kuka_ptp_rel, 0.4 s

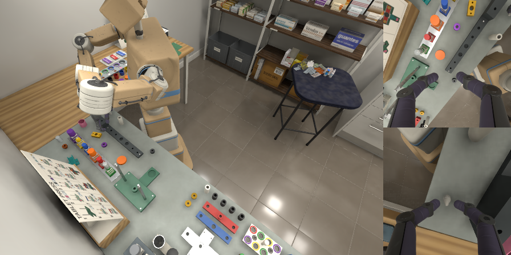R joints 82 5 -124 94 -56 -11 130, 308 -117 31, -1 0 -100, 66 75 -1, 25, tips 0 -21 146, 0 20 146. L joints 128 37 -112 134 -70 22 -110, 290 241 302, 0 0 -100, -43 -90 0, 32, tips 0 25 146, 0 -24 146. Torso joints 618. Base. Camera 129 935 1081, -25 -55 -80, -93 36 4

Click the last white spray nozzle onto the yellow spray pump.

R: PTP_REL {A1 -0.72, A2 -0.10, A3 -0.33, A4 -0.86, A5 0.48, A6 -0.25, A7 -0.64}
R: GRIP(9.5)
R: SET_thumb({thumb_x 0.0, thumb_y 10.3, thumb_z 0.0})
R: SET_index({index_x 0.0, index_y -8.4, index_z 0.0})
L: GRIP(32.4)
